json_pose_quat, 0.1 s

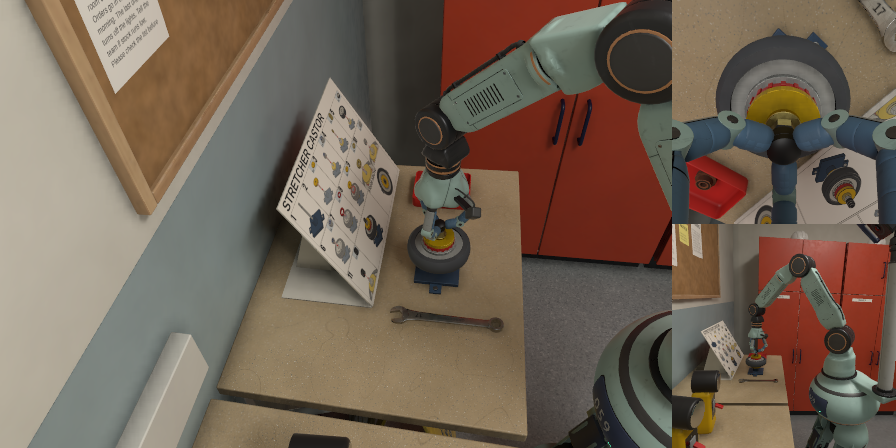R 282 -368 125, 1 -1 -100, 98 -17 1, 16, tips 0 -17 131, 14 7 132, -14 8 132. Base. Camera 499 322 886, -2 -70 -71, -98 14 -11
{"arm": {"position": [0.282, -0.368, 0.125], "rotation": [0.006, 0.766, 0.642, -0.001], "gripper": 0.016, "thumb": [0.000, -0.017, 0.131], "index": [0.014, 0.007, 0.132], "middle": [-0.014, 0.008, 0.132]}, "base": [0.000, 0.000, 0.000]}

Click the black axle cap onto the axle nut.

{"arm": {"position": [0.282, -0.368, 0.120], "gripper": 0.001, "thumb": [0.000, -0.009, 0.127], "index": [0.001, 0.001, 0.123], "middle": [-0.002, 0.003, 0.125]}}
